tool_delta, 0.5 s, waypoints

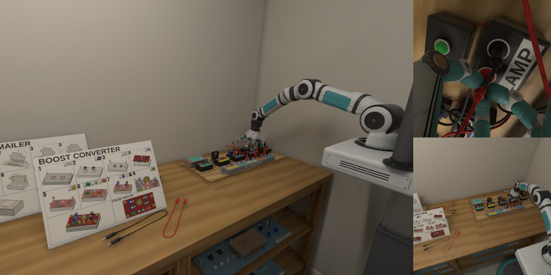R 319 512 1501, -15 98 13, 3 13 -99, 9, tips 0 -12 134, 113 -37 129, 7 10 134, -8 11 134, -113 -37 129. Base. Camera 570, 1 28 96, 100 -4 0

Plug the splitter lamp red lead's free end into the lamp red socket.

R500500501500500500491t500504497i495501505m498497497r503496498l507502506 B500500500
